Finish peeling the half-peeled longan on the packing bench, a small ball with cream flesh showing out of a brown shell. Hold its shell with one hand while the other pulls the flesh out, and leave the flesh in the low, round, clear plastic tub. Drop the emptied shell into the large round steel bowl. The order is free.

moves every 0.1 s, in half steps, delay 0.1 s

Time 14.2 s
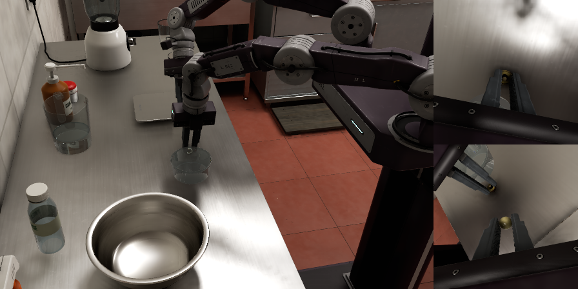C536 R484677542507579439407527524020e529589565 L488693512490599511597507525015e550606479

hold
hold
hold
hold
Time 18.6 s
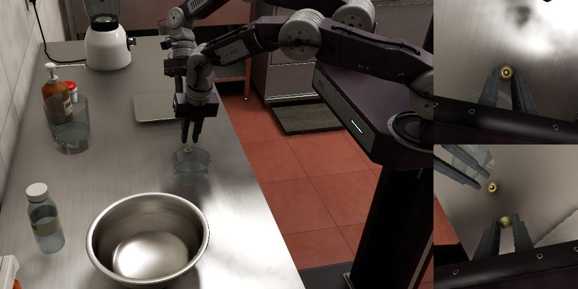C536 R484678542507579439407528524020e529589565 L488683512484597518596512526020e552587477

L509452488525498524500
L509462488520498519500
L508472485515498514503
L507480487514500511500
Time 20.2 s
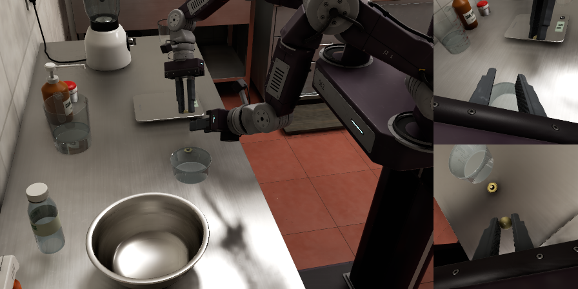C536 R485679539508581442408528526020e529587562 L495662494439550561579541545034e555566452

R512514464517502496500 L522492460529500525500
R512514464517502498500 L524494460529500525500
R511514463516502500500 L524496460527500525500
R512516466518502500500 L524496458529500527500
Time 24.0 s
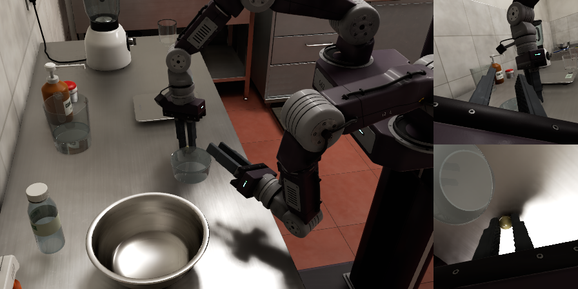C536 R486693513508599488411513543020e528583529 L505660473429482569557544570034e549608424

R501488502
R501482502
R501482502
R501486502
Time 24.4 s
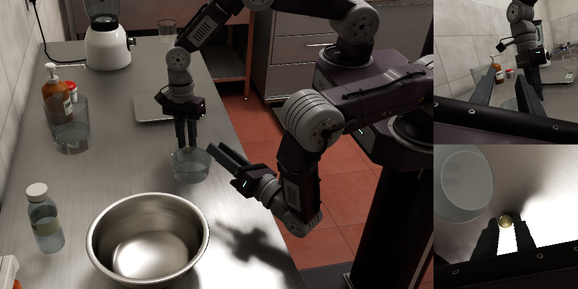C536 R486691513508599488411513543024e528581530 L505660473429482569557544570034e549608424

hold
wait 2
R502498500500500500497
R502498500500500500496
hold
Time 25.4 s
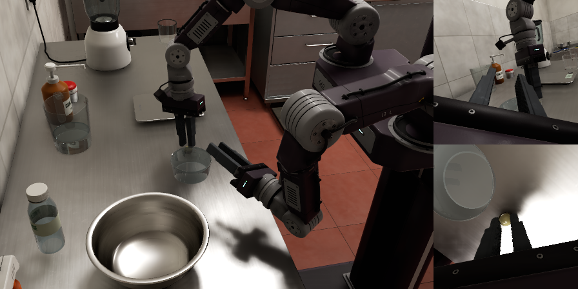C536 R486690513508599488411513543017e529581530 L505660473429482569557544570034e549608424

hold
R502498500500500500497
hold
R502498500500500500497
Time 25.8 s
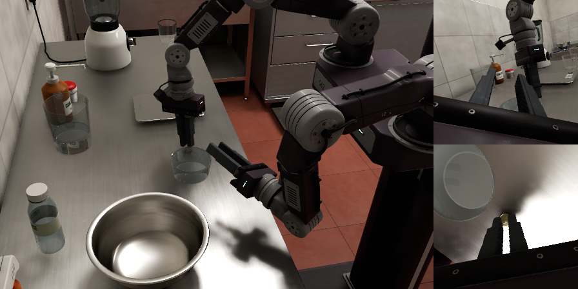C536 R486689513508599488411513543011e529581530 L505660473429482569557544570034e549608424

hold
R504498501500500500497
hold
R502500500500500500506
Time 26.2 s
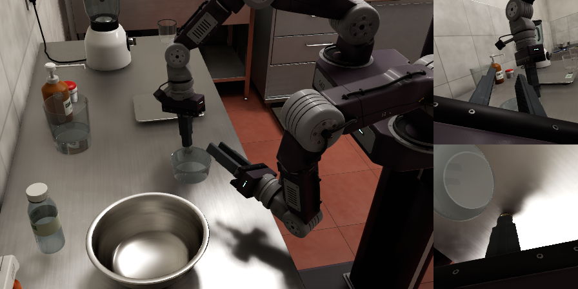C536 R486689513509599488411513543000e529581530 L505660473429482569557544570034e549608424

R502504500
R502506499
R502506499
hold
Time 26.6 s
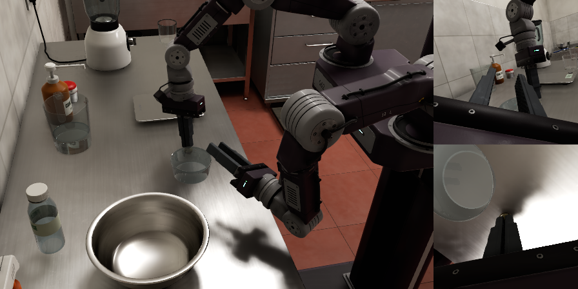C536 R486690513509599488411513543002e528581530 L505660473429482569557544570034e549608424

R502504500
hold
hold
hold
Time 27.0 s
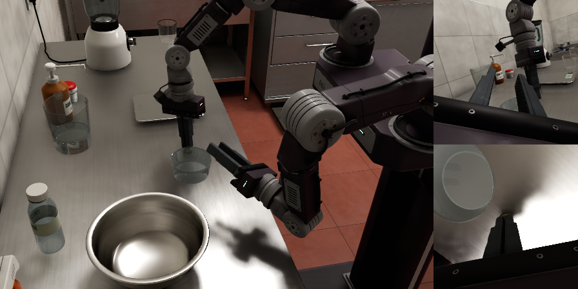C536 R486691513509599488411513543002e528582530 L505660473429482569557544570034e549608424

hold
R504504501
hold
R504500501
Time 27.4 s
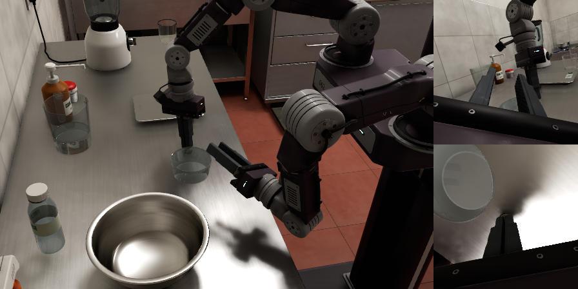C536 R486691513509599488411513543002e528582530 L505660473429482569557544570034e549609424

R502498500
R502494500
R501492502500500500521
hold
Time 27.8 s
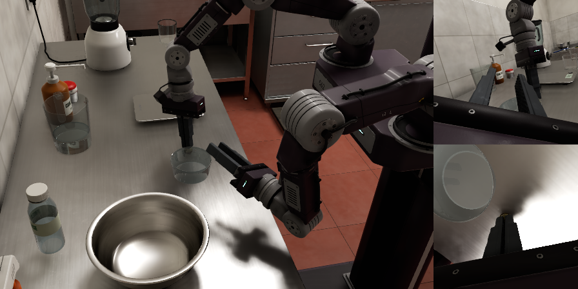C536 R486690513509599488411513543002e529581530 L505660473429482569557544570034e549608424

hold
hold
hold
hold
R502504499
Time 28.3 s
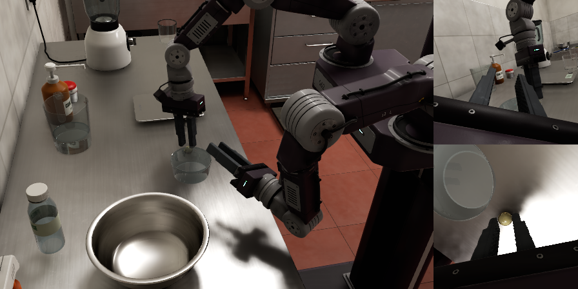C536 R486690513509599488411513543023e529581530 L505660473429482569557544570034e549608424

R503508497
R502512499
R502510499
R504508499
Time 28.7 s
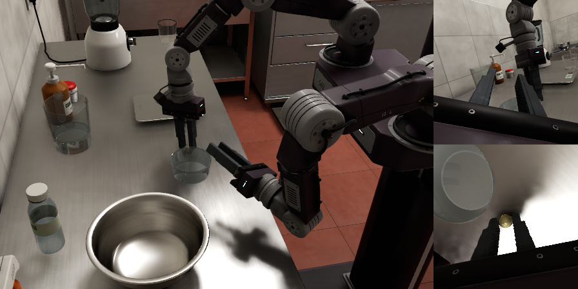C536 R486692513509599488411513543023e528582530 L505660473429482569557544570034e549608424

R504506499
hold
hold
hold
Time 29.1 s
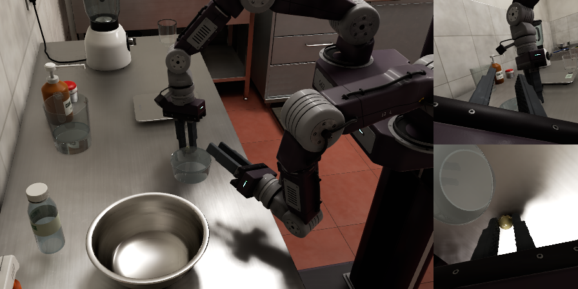C536 R487693513509599488411513543023e528583529 L505660473429482569557544570034e549608424

R502498500500500502497
R502498500500500502496
R502498500500500500500
hold
hold
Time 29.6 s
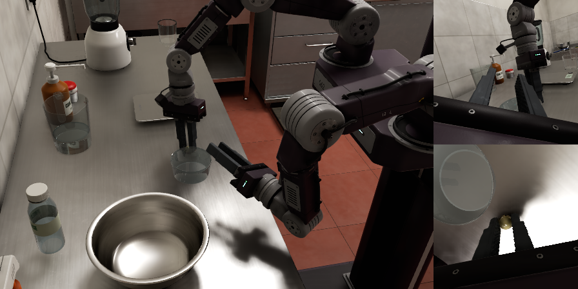C536 R487693513508599488411513543020e528583529 L505660473429482569557544570034e549608424

hold
R502496500
R501492502
R501482502
R499476504
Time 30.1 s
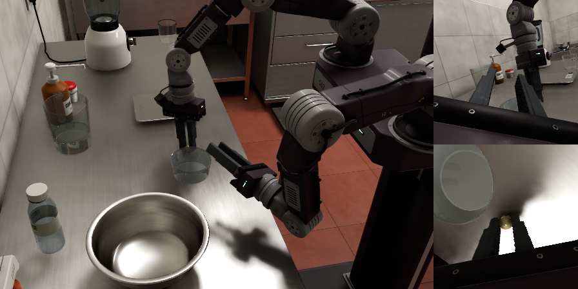C536 R487692513509599488411513543020e528582529 L505660473429482569557544570034e549608424

R500482502
hold
hold
R504476499496500499500
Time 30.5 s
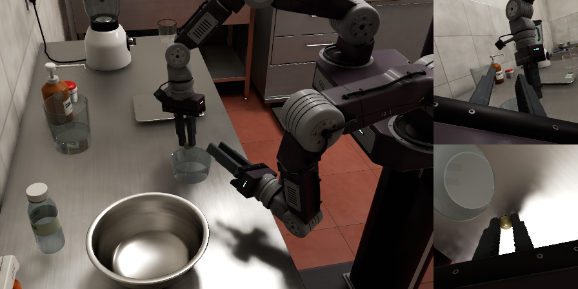C536 R486689513508599488411513543020e529580530 L505660473429482569557544570034e549608424

R506452493491502496500
R511428480481506494500
R516416467473508492500
R524416450469508491500
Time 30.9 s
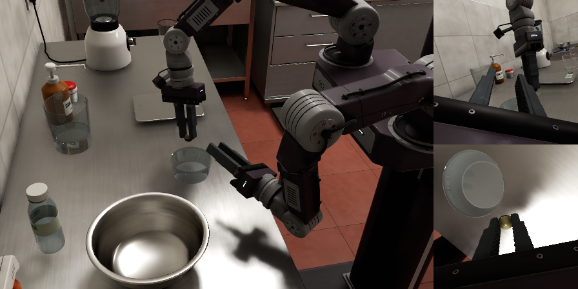C536 R487679510511597479412519544020e531575532 L505660473430482569557544570034e549608424

R529424435469508491500
R532434423469508493500
R533442417469508493500
R533454417468506495500
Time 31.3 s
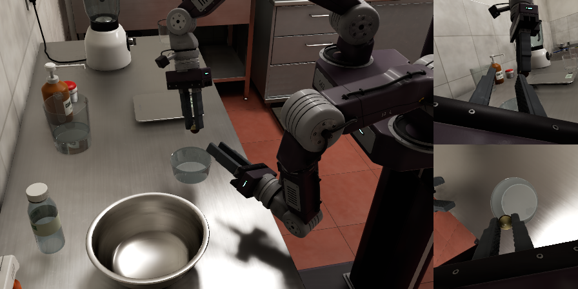C536 R493664496513590458416533543020e535566533 L505660473429482569557544570034e549609424

R532462423472506498500
R527472438478506497500
R519480455484504498500
R512490476490502500500
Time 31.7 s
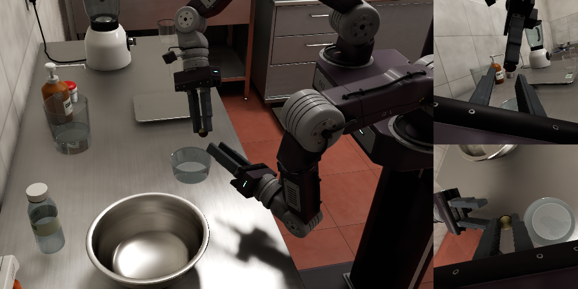C536 R498657482513581443419542541020e539562531 L505660473429482569557544570034e549608424

hold
hold
hold
hold
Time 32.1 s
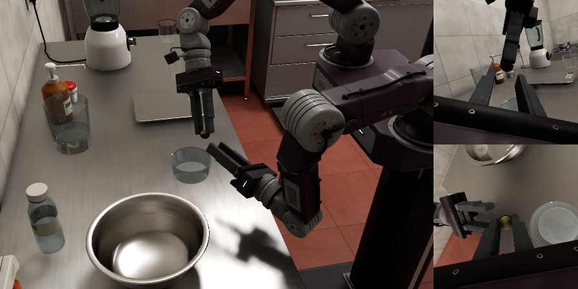C536 R499656480513579440419543540020e539561530 L505660473429482569557544570034e549608424

hold
L491496514500500500497
L477492528
L470490534
L472490533502500500500
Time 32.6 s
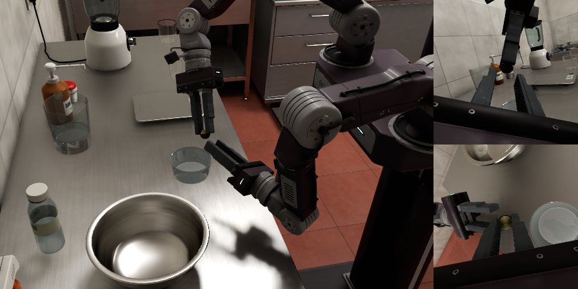C536 R499656480513579440419543540020e539561530 L503659475430482569557544570031e548608427

L480494522
L491496510
L499498504
hold
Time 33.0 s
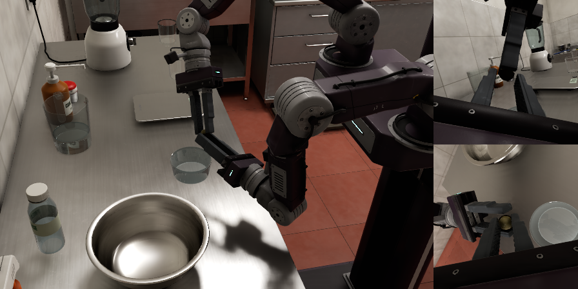C536 R499656480513579440419543540020e539561530 L498658480430481569557543570031e546607433

hold
L502498500500500500497
L502498500500500500496
hold
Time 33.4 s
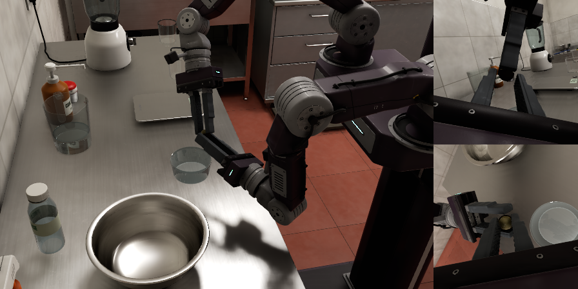C536 R499656480513579440419543540020e539561530 L498658480430481569557543570028e546607433

L502498500500500500497
hold
L502498500500500500497
hold
hold
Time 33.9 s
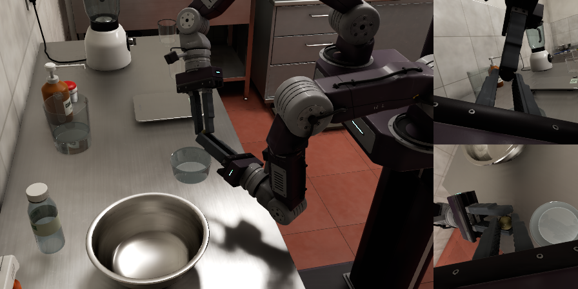C536 R499656480513579440419543540020e539561530 L498658480430482569557543570023e546607433

hold
hold
L502498500500500500495
L501496502
L501494504500500500495
L503492507
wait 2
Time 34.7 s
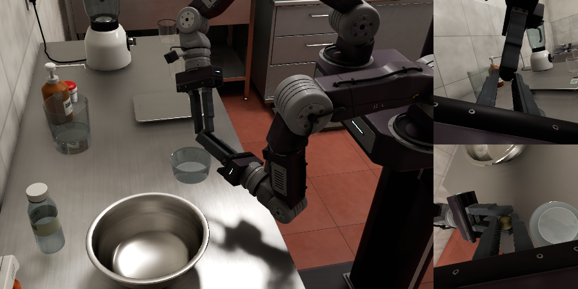C536 R499656480513579440419543540020e539561531 L498658480429482568557543570023e546606434

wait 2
R502500499
R502496500
R501494502
R501492506 L501496502
R500488508
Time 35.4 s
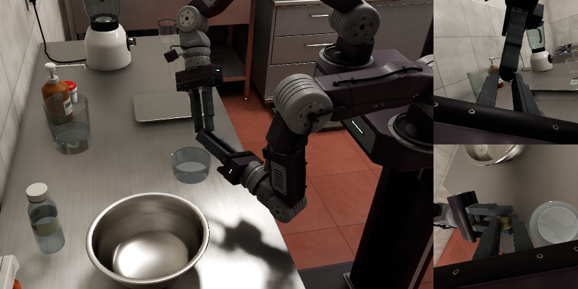C536 R499655481513579440419543540020e539561531 L498657481429482568557543570023e546606434

R500484510
R499482512
R498478516
R498474518
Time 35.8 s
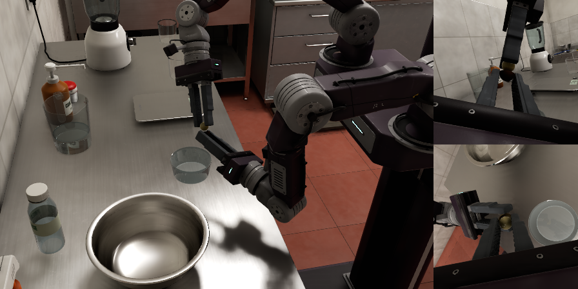C536 R498652483513579440419543540020e540560532 L497657481430482569557543570023e546606434

R500478516
R501482513
hold
hold
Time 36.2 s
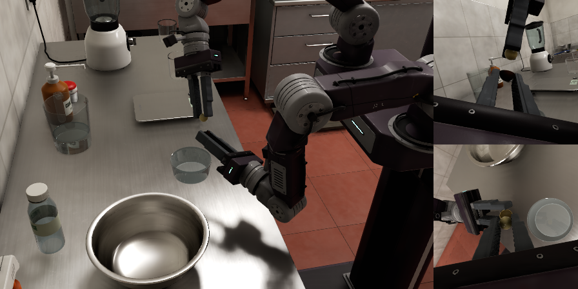C536 R498648486513579440419543540020e542558534 L497657481430482569557543570023e546606434

hold
R499502504498500501500 L507498489501506496500
R496506507495498503500 L511496478504514491500
R494514507492498506500 L512494466506522483500
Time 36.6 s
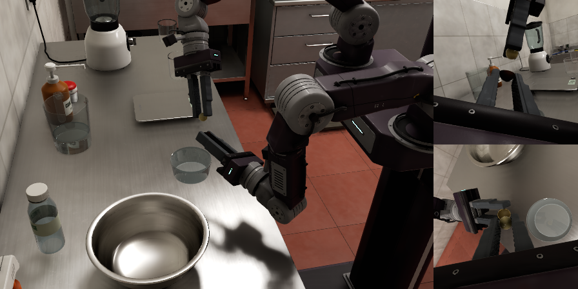C536 R497648487512579439419543539020e541558534 L498657479431483570560541569023e546606433

R492518506492500508500 L510494455507526479500
R492522506491500510500 L509494451503528476500
R495522505491500510500 L505494450502526474500
R495522505491502512500 L501494451498524473500
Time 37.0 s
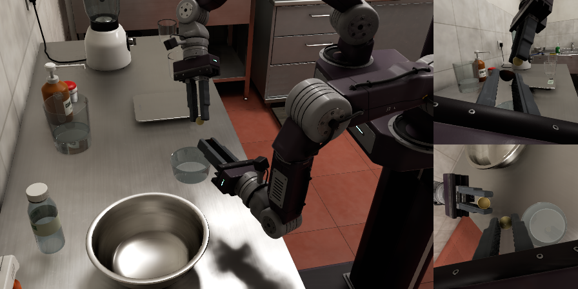C536 R495653488508576435416540536020e539560536 L500656470443489582577527557023e550602421

R495522505493502513500 L499496452494522472500
R493524503493502511500 L494496454488520471500
R494524501495502511500 L490498453487516468500
R496524501495502513500 L489500450485512468500
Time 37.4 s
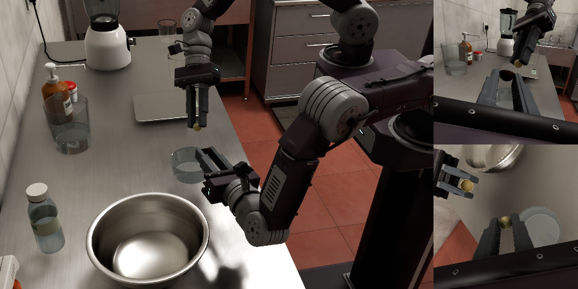C536 R494658488501572431413535535020e538562538 L499656460456505590589512543023e554597414

R495524503497504514500 L487500452482508469500
R496522501499504512500 L485500451478504470500
R496522501501504513500 L483502451476500472500
R496524501501506513500 L478504452475494474500
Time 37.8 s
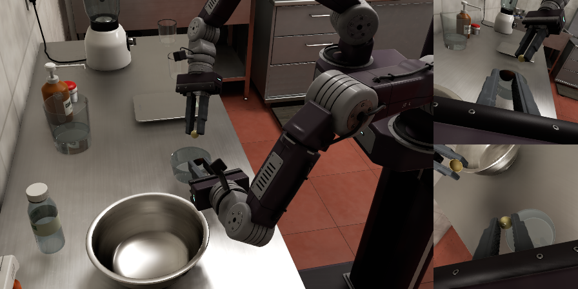C536 R492663488493571430411528537020e536564539 L495656449464526590593497538023e556592412

R496526501503506513500 L476506451475490474500
R496526501506504512500 L474506451473488475500
R496526501506504512500 L474508451472486477500
R496524501508506510500 L472508452473482482500
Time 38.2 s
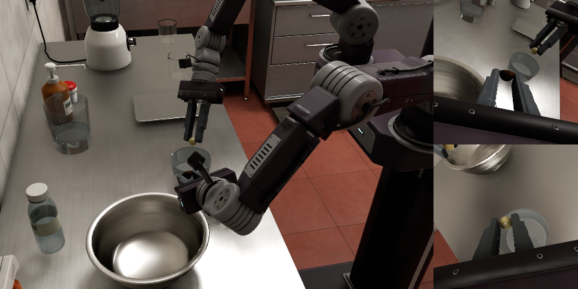C536 R491669488485572432410519540020e535565537 L490658439466548581588488545023e557588412

R498524501508506508500 L470512452473478483500
R498526501511504507500 L468514452472476487500
R498526501511502507500 L468516454474474490500
R498526501511502507500 L467520455475472492500
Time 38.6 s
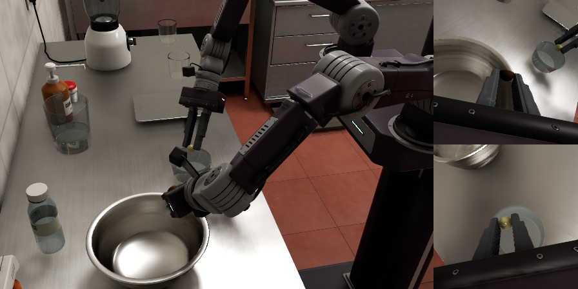C536 R490675488479575438411511544020e535567535 L483661428461566564579488560023e557585414

R498526501513504505500 L467522457477470495500
R498526501514504503500 L468528460476468497500
R500526500514502503500 L470532462478470499500
R500526500512500503500 L472536471486480499500
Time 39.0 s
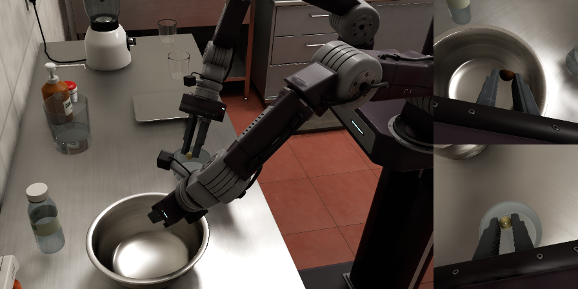C536 R489681488475580445411504546020e534568531 L476666419452577543563496577023e557582416

R500526500512500501500 L476542480494490501500
R498524500 L479546485
R500524498 L484546490
R500522498 L489546495
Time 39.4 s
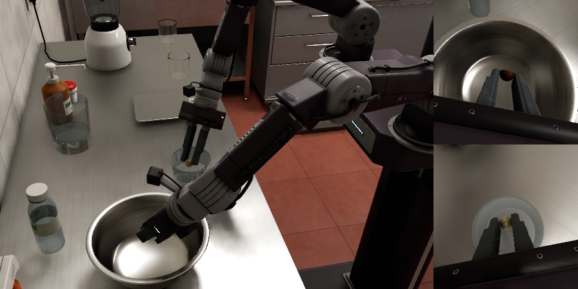C536 R488686488475583450411501546020e533571528 L470676415450579536558500581023e554589417

R500520498 L492542500
R500516498 L495532503
R502512500 L497524503
R502508500 L500520502
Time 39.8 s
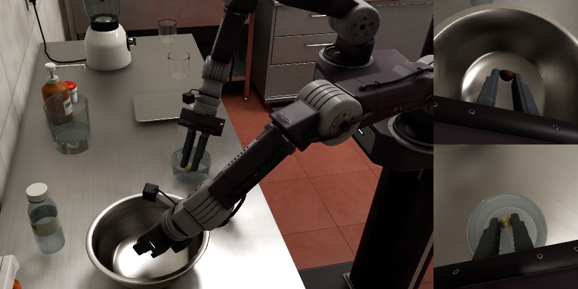C536 R488691487475583450411501546020e531575527 L468684414450578536558500581023e553599416

R502508500 L503516503
R502506500 L504508501
hold
hold
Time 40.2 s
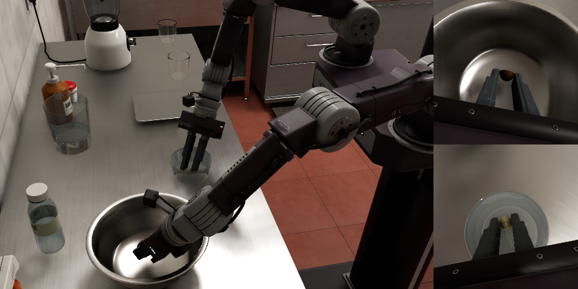C536 R488692487475583450411501546020e531577527 L468687414449578536558500581023e552603416

hold
hold
hold
L503496505
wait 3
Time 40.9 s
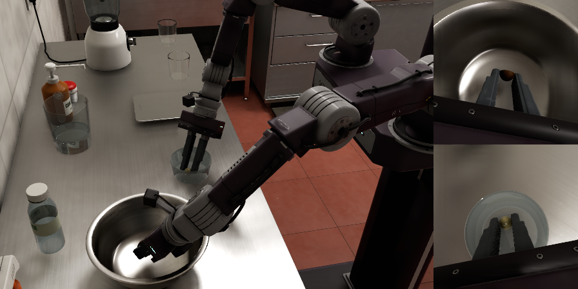C536 R488692487475583450411501546020e531577527 L468687415450578536558500581023e552602416

R501498502500500502510 L502498500500500500517
hold
hold
hold
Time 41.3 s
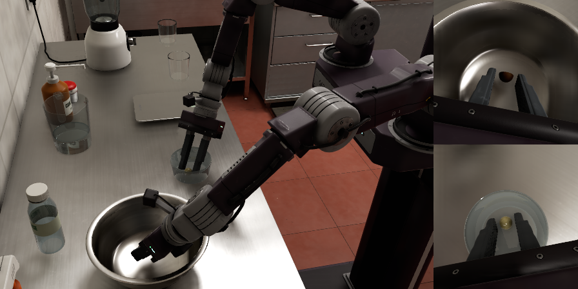C536 R488692487474583450411500546030e531577527 L468687414450578536558500581040e552603416

R505488503 L506486501
R508466510 L511462496
R512442519 L521434488
R518420529 L530410484
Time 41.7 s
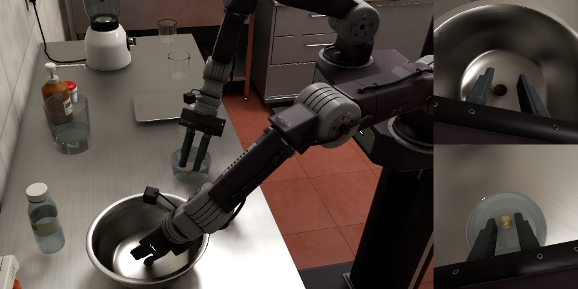C536 R488689488474583450411500546030e532574528 L469684414450578536558500581040e553599416

R523410534 L537398480
R524408538500500498500 L542396477
R521422536 L538412478
R515442526 L528438484
